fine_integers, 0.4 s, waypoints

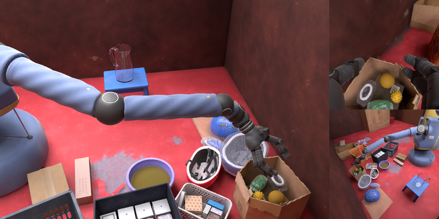R 550 -1319 352, -3 -82 -57, -97 16 -18, 84, tips 0 -54 177, 15 52 178, -15 52 178. Camera -391 -1457 1293, 63 47 -62, 59 -80 -1
54988,-131920,35215,14355,-18673,9434,8350,0,-5386,17670,1517,5234,17834,-1517,5194,17816

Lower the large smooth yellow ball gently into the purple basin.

55014,-131881,26349,14348,-18671,9431,8418,0,-5439,17702,1517,5272,17844,-1517,5231,17776
